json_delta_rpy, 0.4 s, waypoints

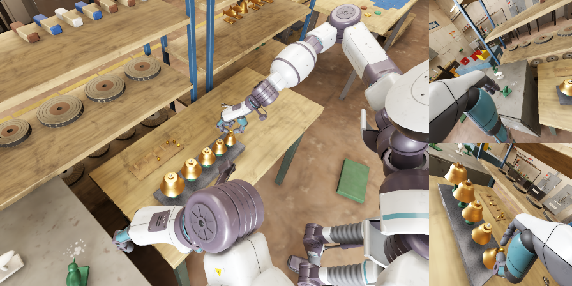R 622 -233 113, 0 1 -100, 97 22 0, 8, tips 24 38 134, 26 78 135, 9 55 93. L 593 399 437, 0 -1 -100, -97 -24 0, 119, tips 21 14 152, 30 -130 154, 6 -130 154. Base. Camera 445 544 992, 20 -61 -77, -94 -34 3

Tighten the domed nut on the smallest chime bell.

{"right": {"position": {"x": 0.9, "y": 0.3, "z": 0.3}, "rotation": {"roll": -0.1, "pitch": 0.1, "yaw": -1.3}, "grip": 0.00, "thumb": {"thumb_x": 0.0, "thumb_y": 4.7, "thumb_z": 0.0}, "index": {"index_x": 0.7, "index_y": -8.2, "index_z": 0.0}, "middle": {"middle_x": -0.8, "middle_y": -0.1, "middle_z": -0.4}}, "left": {"position": {"x": 0.1, "y": -0.1, "z": 0.0}}, "base": {"forward": 0.0, "left": -0.1, "turn_left": 0.0}}
